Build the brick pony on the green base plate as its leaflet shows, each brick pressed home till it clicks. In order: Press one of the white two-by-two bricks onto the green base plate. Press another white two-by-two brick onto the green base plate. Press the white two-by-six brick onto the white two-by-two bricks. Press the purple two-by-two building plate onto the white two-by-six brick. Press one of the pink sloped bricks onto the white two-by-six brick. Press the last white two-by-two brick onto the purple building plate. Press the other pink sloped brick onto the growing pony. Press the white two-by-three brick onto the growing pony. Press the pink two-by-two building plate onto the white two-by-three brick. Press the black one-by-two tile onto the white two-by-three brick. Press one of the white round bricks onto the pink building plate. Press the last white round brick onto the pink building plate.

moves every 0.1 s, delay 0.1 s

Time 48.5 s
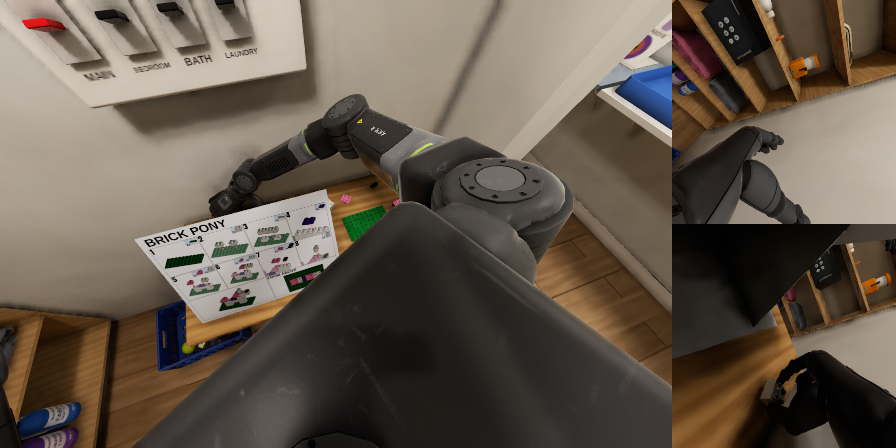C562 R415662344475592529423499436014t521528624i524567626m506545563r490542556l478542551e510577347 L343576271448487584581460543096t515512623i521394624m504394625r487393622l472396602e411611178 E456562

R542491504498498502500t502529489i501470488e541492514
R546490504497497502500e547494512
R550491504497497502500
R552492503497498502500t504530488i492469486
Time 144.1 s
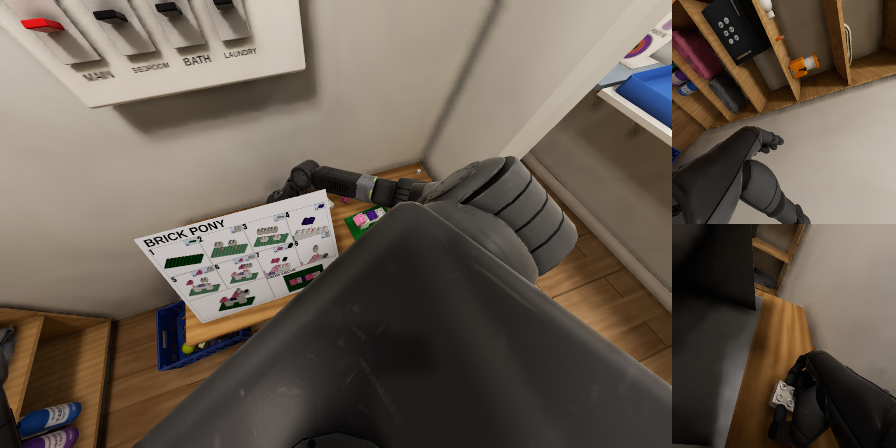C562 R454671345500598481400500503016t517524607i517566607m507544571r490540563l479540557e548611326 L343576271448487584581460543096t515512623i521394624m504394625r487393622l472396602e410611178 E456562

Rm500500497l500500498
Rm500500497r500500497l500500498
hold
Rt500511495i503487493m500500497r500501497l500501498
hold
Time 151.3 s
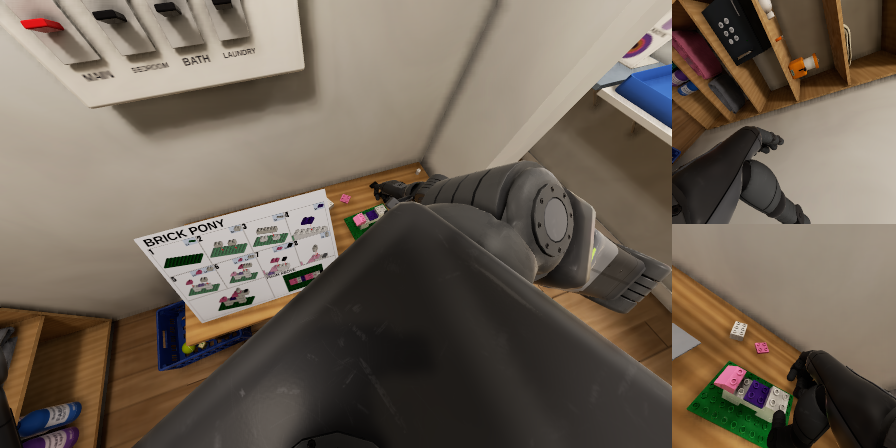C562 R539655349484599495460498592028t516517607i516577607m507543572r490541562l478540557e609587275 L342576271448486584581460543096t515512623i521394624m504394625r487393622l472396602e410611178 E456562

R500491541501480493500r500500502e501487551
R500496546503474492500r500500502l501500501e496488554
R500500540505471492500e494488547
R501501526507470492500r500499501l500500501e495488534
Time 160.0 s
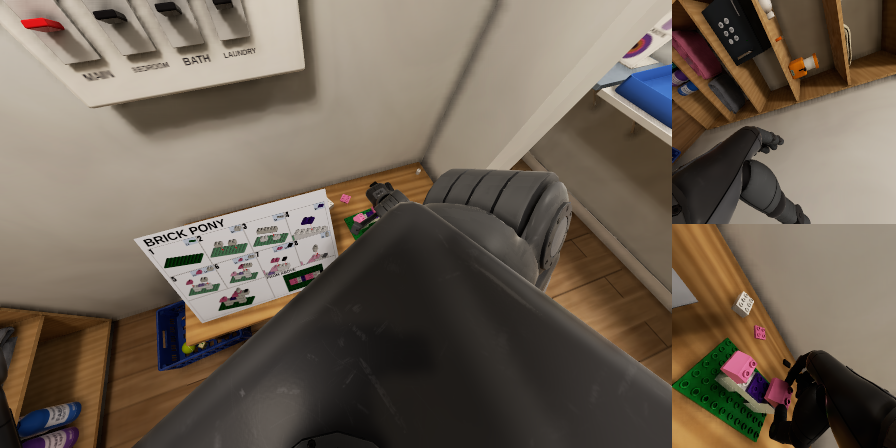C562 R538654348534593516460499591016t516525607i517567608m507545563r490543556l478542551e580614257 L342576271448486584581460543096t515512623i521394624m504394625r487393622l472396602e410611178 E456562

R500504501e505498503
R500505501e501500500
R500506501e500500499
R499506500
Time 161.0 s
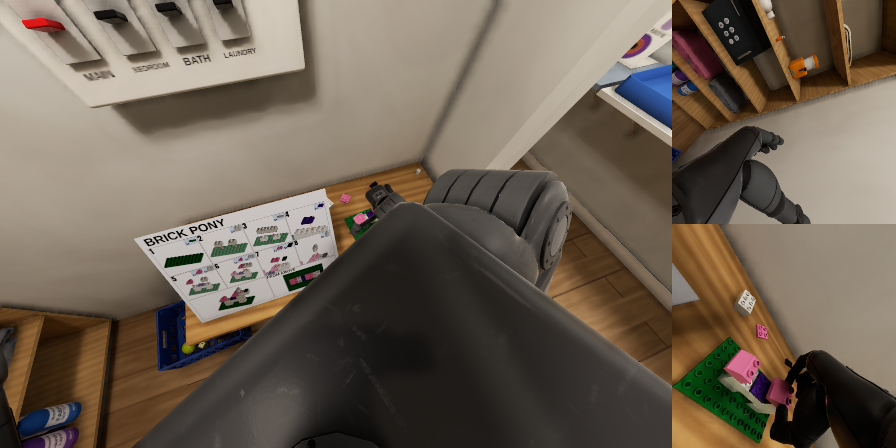C562 R538656348534592517460499591016t515525606i517567608m507545563r490543556l478542551e582613259 L342576271448486584581460543096t515512623i521394624m504394625r487393622l472396602e410611179 E456562

R500501501t500498500i500502500
Rt500497500i500502500
R500498501t500496500i500503500
Rt499493500i499507500m500499504r500498504l500498503
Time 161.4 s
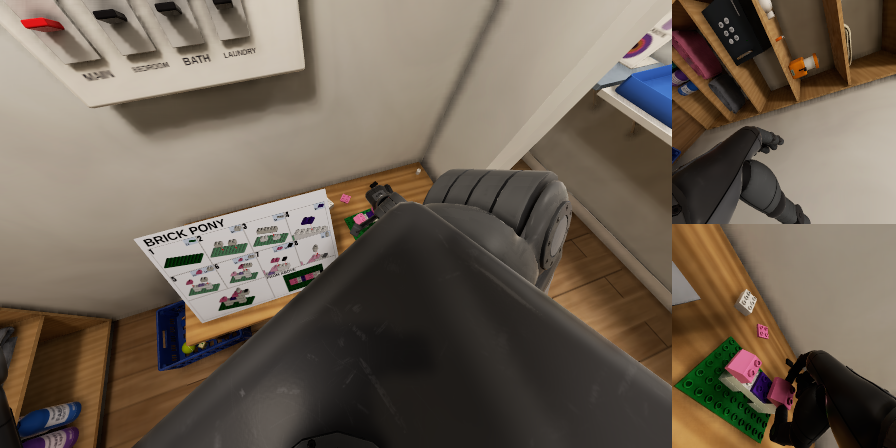C562 R538656347534593516460499591019t515523606i517569608m507545563r490543556l478542551e582613258 L342576271448486584581460543096t515512623i521394624m504394625r487393622l472396602e410611178 E456562

R500497501t501498500i500503500m500498507l500499503
R500491501t501497500i499505500m500498508r500498507l501498506
R499483502m500500506r500500504l500499504
R494483504499494500500m500501504r500500504l500500503
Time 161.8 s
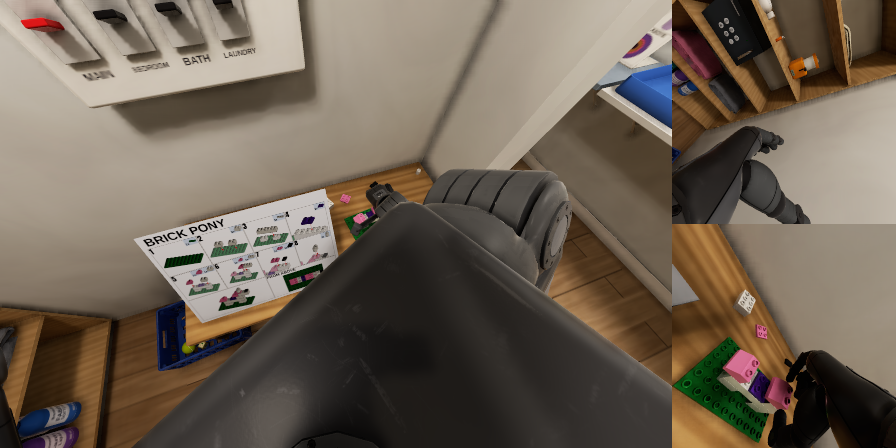C562 R538655348534593516459499591025t516519607i517574608m507543569r490541560l478541554e582613259 L342576271448486584581460543096t515512623i521394624m504394625r487393622l472396602e410611178 E456562

R487487507499487501500m500501503r500500502l500500502
R479489512498478501500r500500502
R473489515498471500500r500500502
R470491516498468500500l500500501
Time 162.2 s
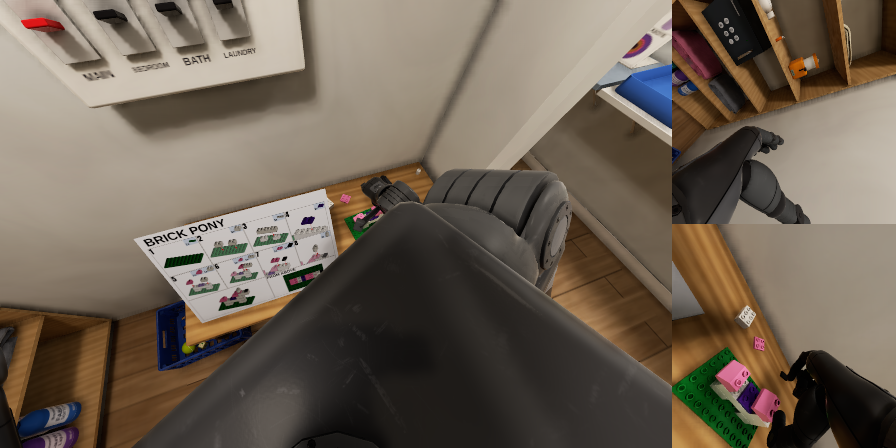C562 R533648351530593521444500583028t516517607i516577608m507544574r490541564l478540558e588610268 L342576271448486584581460543096t515512623i521394624m504394625r487393622l472396602e410611179 E456562

R470495515498467501500r500499501
R472499513498467501500r500499501
R472503511499466501500l501499501
R473507509500466501500
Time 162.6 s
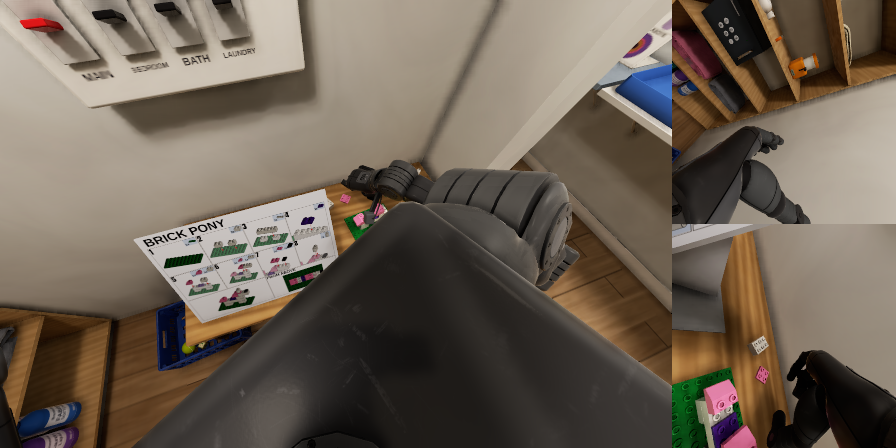C562 R522646356520594529415502553028t516517607i516577608m507544574r490541566l478540559e598601289 L342576271448486584581460543096t515512623i521394624m504394625r487393622l472396602e410611178 E456562

R474509508500466501500
R476511506500466501500
R477512505500467502500e489460557
R480514504500468502500e484473545
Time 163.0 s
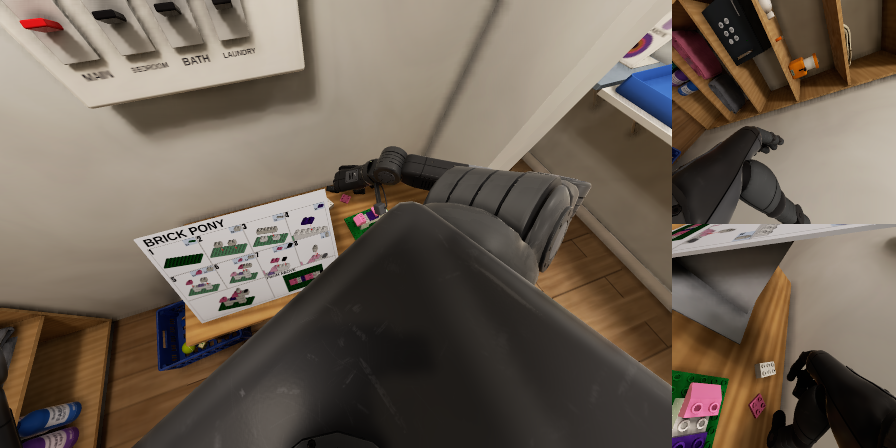C562 R509650360502594535400502500028t516517607i516577608m507544574r490540566l479539560e600585313 L342576271448486584581460543096t515512623i521394624m504394625r487393622l472396602e410611178 E456562

R483514503500468501500e481495528
R483515502501468501500
R482514499500469502500
R484512498500473502500
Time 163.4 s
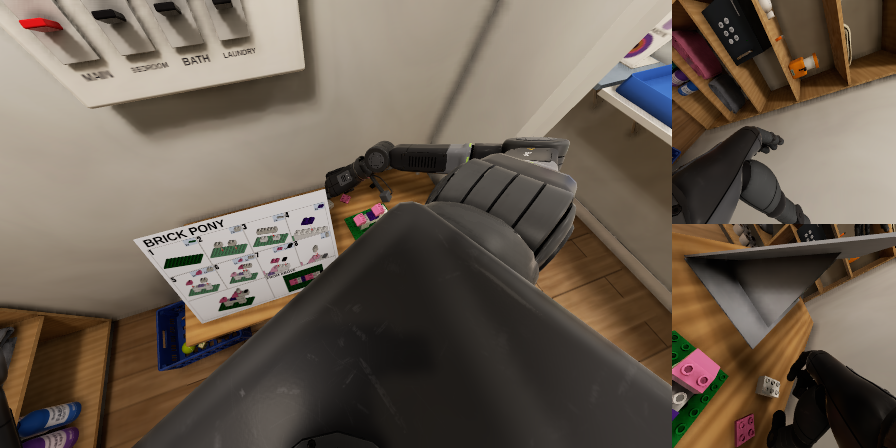C562 R501656361485593533410501456028t516517607i516577608m507544574r490540566l479539560e592582326 L342576271448487584581460543096t515512623i521394624m504394625r487393622l472396602e410611178 E456562

R488509499500479502500
R494505499500489501500
hold
R499499500
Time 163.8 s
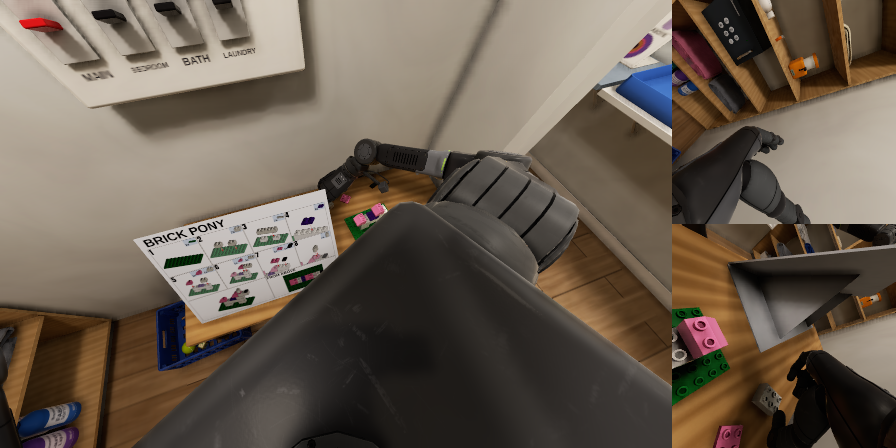C562 R496660360474593526427499431028t516517607i516577608m507544574r490540566l479539560e585590327 L343576271448487584581460543096t515512623i521394624m504394625r487393622l472396602e410611178 E456562

R499499500500500500500
hold
R500501500
R500508499501500500500
R499516498
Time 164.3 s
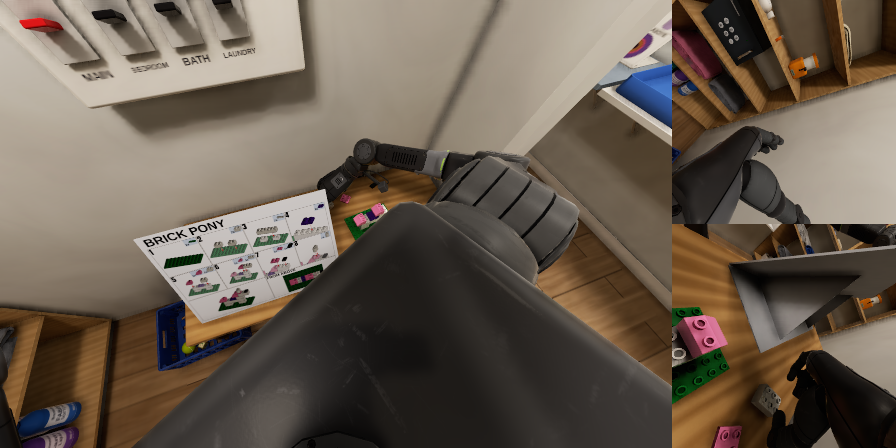C562 R495660360474593526428499431028t516517607i516577608m507544574r490540566l479539560e584591327 L342576271448487584581460543096t515512623i521394624m504394625r487393622l472396602e410610178 E456562

R499519498501499499500
R499518499
R499515500
R499512500t500502500i500498500
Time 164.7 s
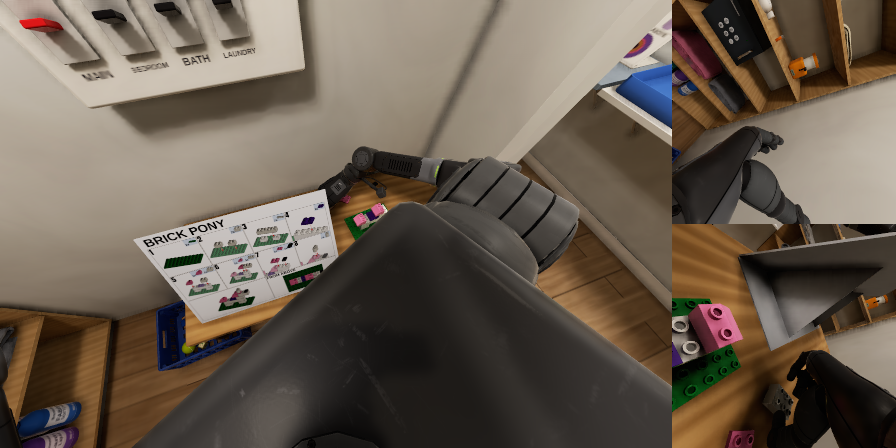C562 R495668360474593527428500430028t516517607i516577608m507544574r490540566l479539560e582595326 L342576271448487584581460543096t515512623i521394624m504394625r487393622l472396602e410610178 E456562

R500507500t501505500i501495500
Ri501495500
Rt501504500i501495500
Ri500495500
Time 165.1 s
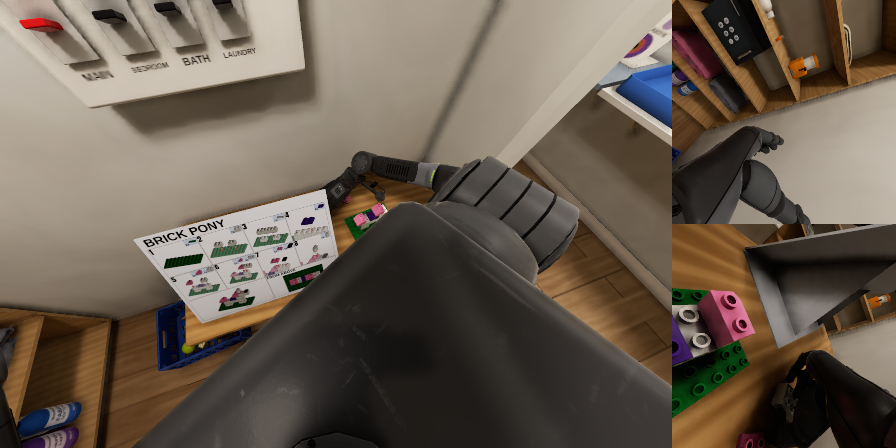C562 R495671360474593527428500430023t517521607i517573608m507544574r490540566l479539560e580597325 L342576271448487584581460543096t515512623i521394624m504394625r487393622l472396602e410610178 E456562

Ri500495500
Rt500501500i501495500
Rt500503500i501495500
Rt499501499i500498499
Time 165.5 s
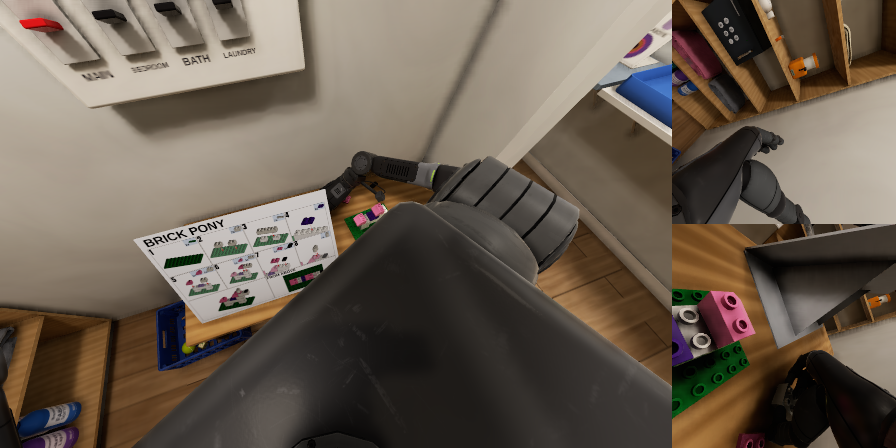C562 R495671360474593527428500430018t517523607i517567608m507544574r490540566l479539560e580597325 L342576271448487584581460543096t515512623i521394624m504394625r487393622l472396602e410610178 E456562

Rt500506498i501495497m500500498r500501498l500500498
Rt501510496i502491495m500500497r500500497
Rt501511496i502489495m500500497l501500497
Rt501512496i502487495m500500497r500500497
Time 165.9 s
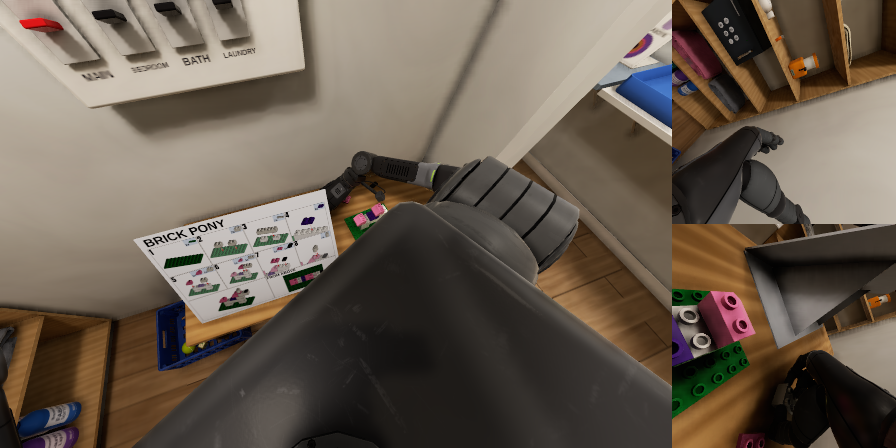C562 R495671360474593527428500430016t517524606i518567608m507544572r490540565l479539558e581597325 L342576271448487584581460543096t515512623i521394624m504394625r487393622l472396602e410610178 E456562

Rm500500497r500500497l501501497
Ri502487494m500500497r500500497
Rm500500497r500500497l500500498
Rm500500497r500500497l500500498
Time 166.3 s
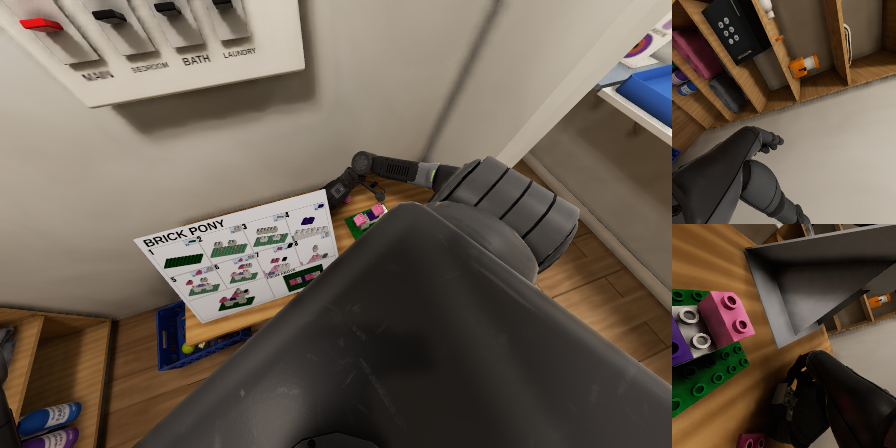C562 R495671360474593527428500430016t517525607i518567608m507544568r491540561l479540555e581597325 L342576271448487584581460543096t515512623i521394624m504394625r487393622l472396602e410611178 E456562

hold
Rm500500497r500501498l500501498
hold
R499499500
R499491500m500501498r499501499l500501499
R500482500500501500500
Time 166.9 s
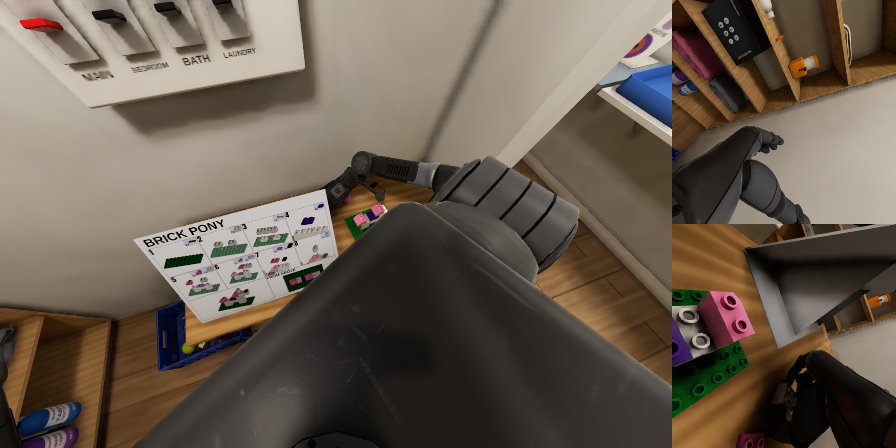C562 R495671360474593527428500430016t517525607i517567608m507544564r491541558l479541552e580597325 L342576271448487584581460543096t515512623i521394624m504394625r487393622l472396602e410610178 E456562

R500475501500504500500
R500474501499508500500r500501499
R502479502498517500500
R504486503498525500500
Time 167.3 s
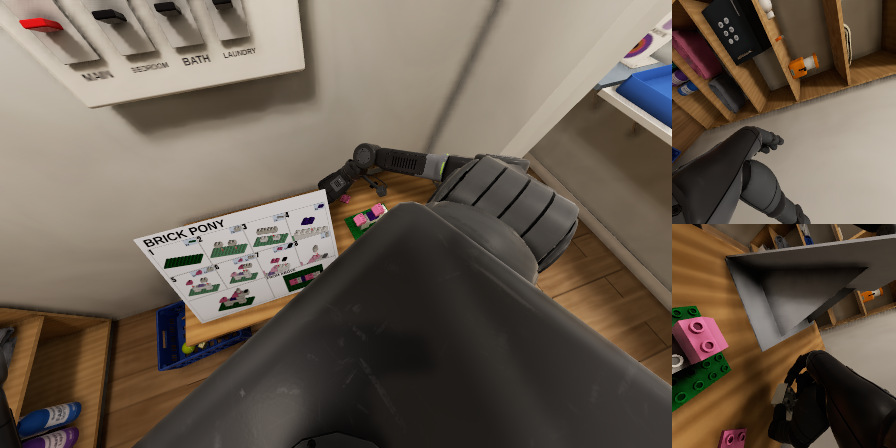C562 R495661360477593528422500437016t518525607i517567608m507545562r490542557l478541551e584591326 L342576271448487584581460543096t515512623i521394624m504394625r487393622l472396602e410611178 E456562

R507491503498531500500
R510492503497533500500
R515490503497534500500
R520487503497534500500e518503475
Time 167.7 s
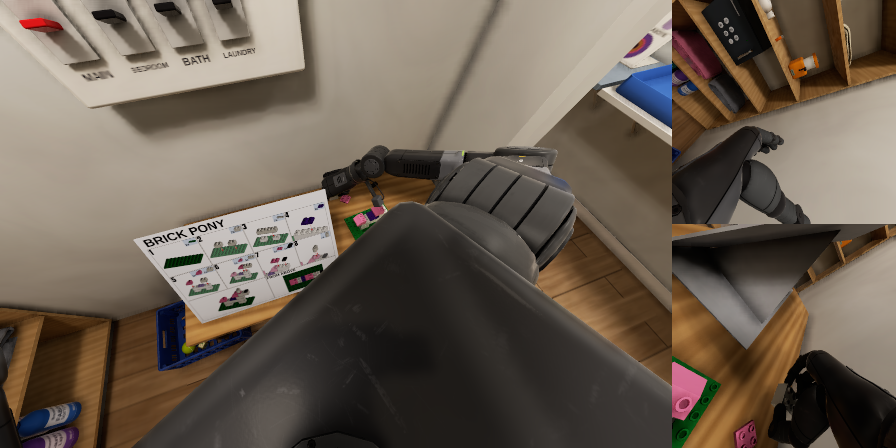C562 R500657362491594532403499477016t518525607i517567608m507545562r490542556l478541551e592585325 L342576271448486584581460543096t515512623i521394624m504394625r487393622l472396602e410610178 E456562

R527483503498534499500e520513462
R536480502498535498500e519518452
R541479498499535498500
R544481494500536498500
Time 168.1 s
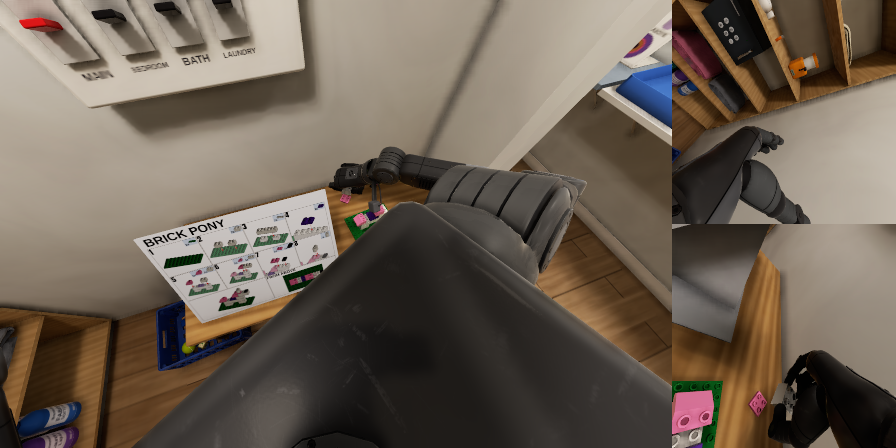C562 R513650362507595530403499525016t518525607i517567608m507545562r490542556l478541551e599588311 L342576271448486585581460543096t515512623i521394624m504394625r487393622l472396602e410611178 E456562

R543488488501535498500
R541494484502535497500
R537499481502535496500
R534503479502534496500
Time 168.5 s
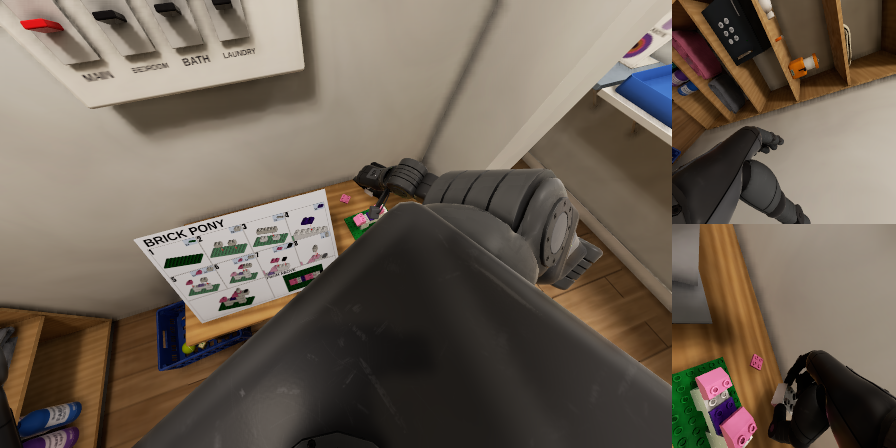C562 R531645357522594524428500569016t518525607i517567608m507545562r490542556l478541551e601597286 L342576271448486584581460543096t515512623i521394624m504394625r487393622l472396602e410611178 E456562

R526507480502528497500
R518508485501520497500
R509506491500512498500
hold
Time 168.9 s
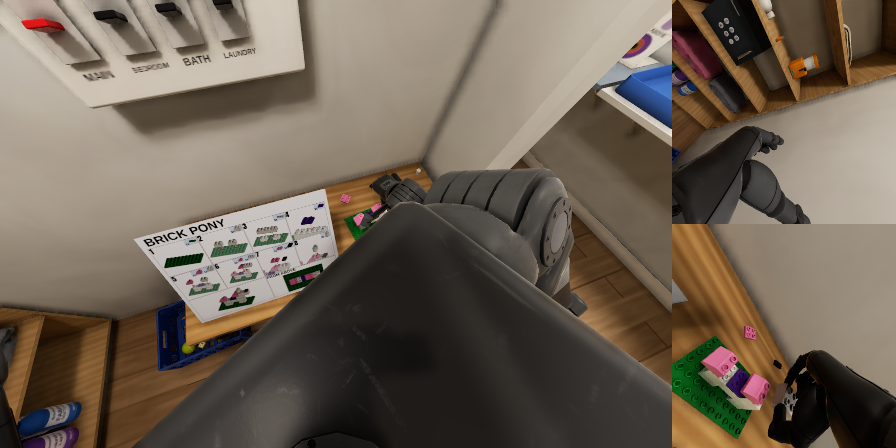C562 R542648350533593517457499590016t518525607i517567608m507545562r490542556l478541551e593606267 L342576271448486584581460543096t515512623i521394624m504394625r487393622l472396602e410611179 E456562

hold
hold
R500504501499499498500
R499507501
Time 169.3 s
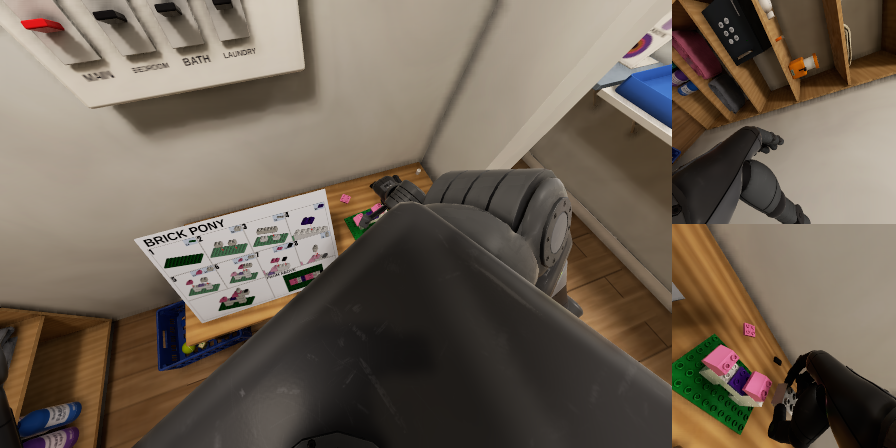C562 R542648349534593516458500591016t518525607i517567608m507545562r490542556l478541551e591607265 L342576271448486584581460543096t515512623i521394624m504394625r487393622l472396602e410611178 E456562

R499509501499499498500
R499509501
R499509502
R499508501
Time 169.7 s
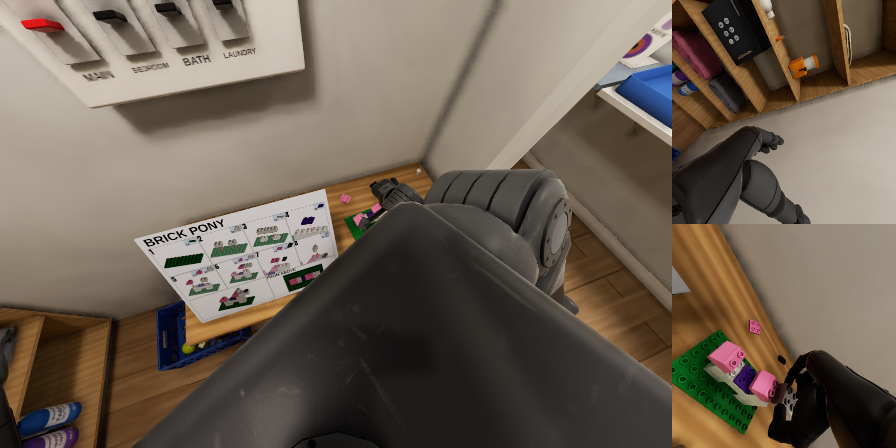C562 R542652349536592515457502590016t518525607i517567608m507545562r490542556l478541551e591608265 L342576271448486584581460543096t515512623i521394624m504394625r487393622l472396602e410611178 E456562

R499506500
R498503499
hold
R499501500
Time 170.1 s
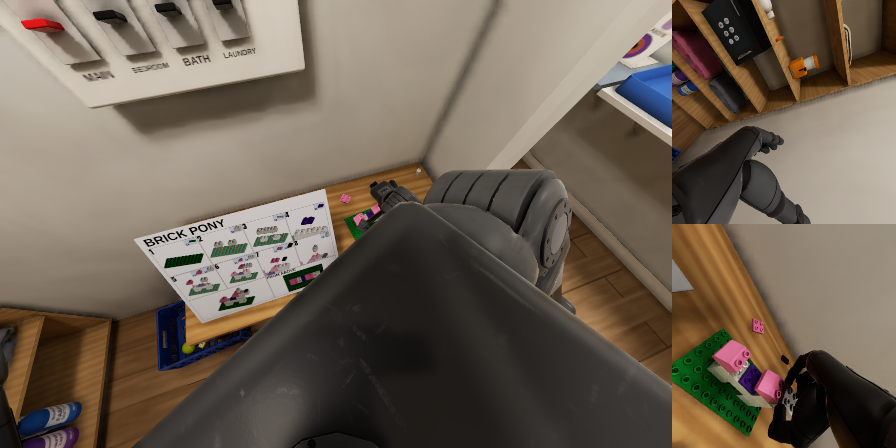C562 R542654349536592515457502590016t518525607i517567608m507545562r490542556l478541551e590608265 L342576271448486584581460543096t515512623i521394624m504394625r487393622l472396602e410611178 E456562

R499503501
R499504501
R500504500
R500506500
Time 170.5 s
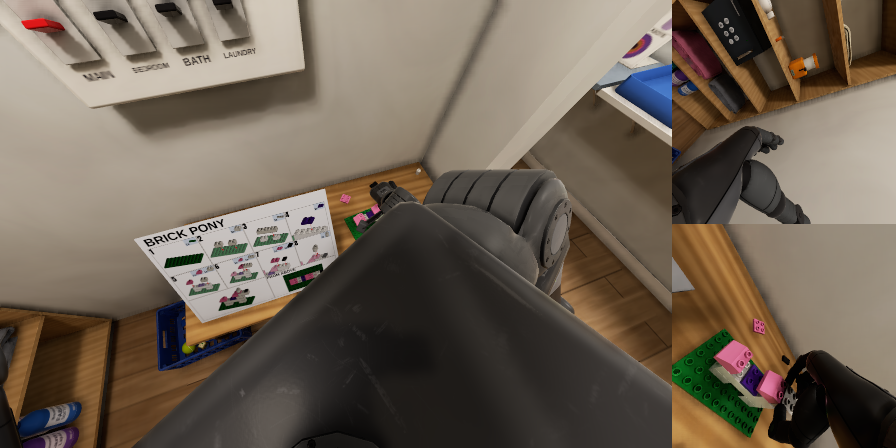C562 R541655349536592516457501590016t517525607i517567608m507545562r490542556l478541551e590609265 L342576271448486584581460543096t515512623i521394624m504394625r487393622l472396602e410611178 E456562

R500507500
R500506500
hold
hold
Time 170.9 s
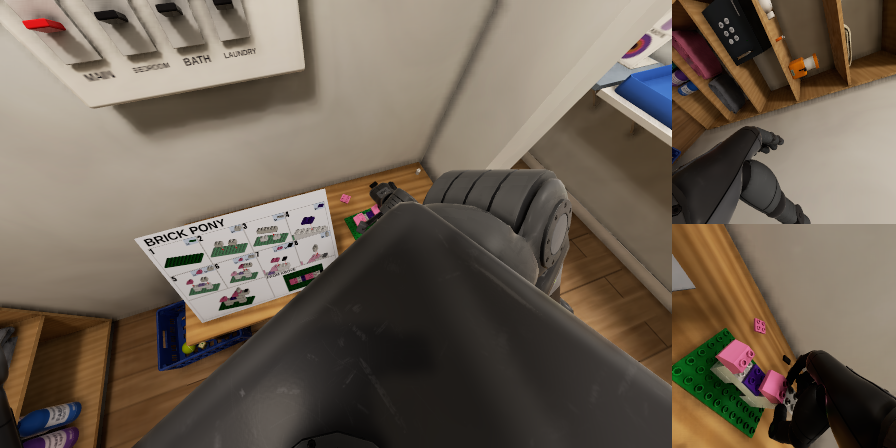C562 R541656350536592516457501590016t517525606i517567608m507545562r490542556l478541551e589609264 L342576271448486584581460543096t515512623i521394624m504394625r487393622l472396602e410611179 E456562

Rt501509497i502490496
R500504500t500503499i500496499
R500503500t500499500i500501500
R500502500t500498500i500501500
R500501501t500497500i500502500
R500499501t500497500i500502500
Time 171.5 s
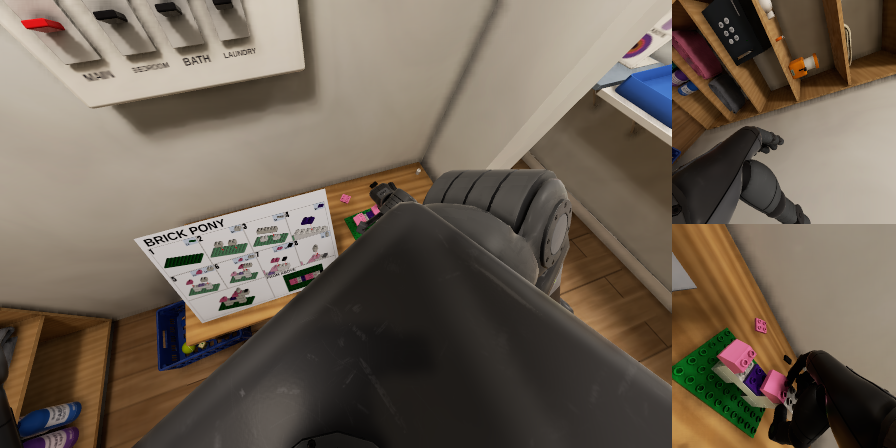C562 R541656349536592516457501590018t517524606i517568608m507545562r490542556l478541551e589609264 L342576271448486584581460543096t515512623i521394624m504394625r487393622l472396602e410611179 E456562

Rt499495500i499507500m500499502r500499501l500499501
R500497500t500498500i500504500m500499506r500499504l501498503
R499490500t499496501i499506500m500499508l500498505
R498483502t500497500m500499507r500499507l500499503
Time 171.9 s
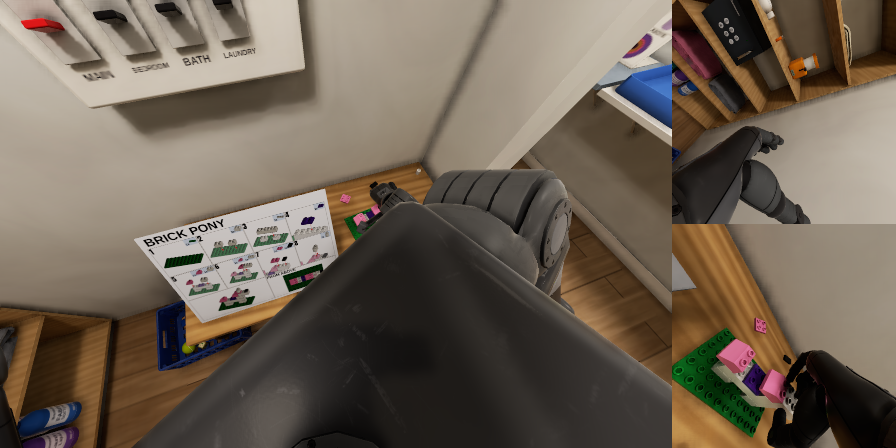C562 R541655349536592515457502590025t516520606i517574608m507544566r490541559l479540553e589609264 L342576271448486584581460543096t515512623i521394624m504394625r487393622l472396602e410611178 E456562

R494482509499496500500m500500506l500500502
R488485517498492501500r500499505l500500502
R478488527497486503500r500500502
R470492533495481505500
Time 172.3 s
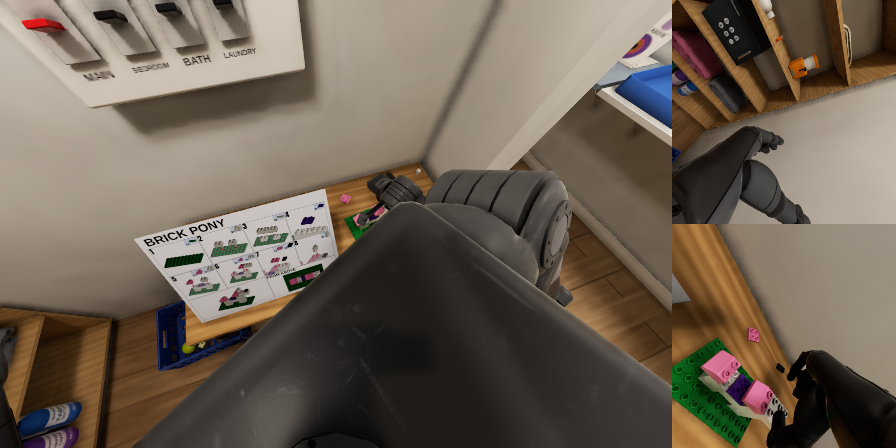C562 R538649354534593517450502587029t516517607i516577608m507543573r490540565l478539557e591608271 L342576271448486584581460543096t515512623i521394624m504394625r487393622l472396602e410611178 E456562

R465504532495476506500r500500501l501500502
R462517526495474507500
R461527520494473507500
R462531514494474507500l500500501
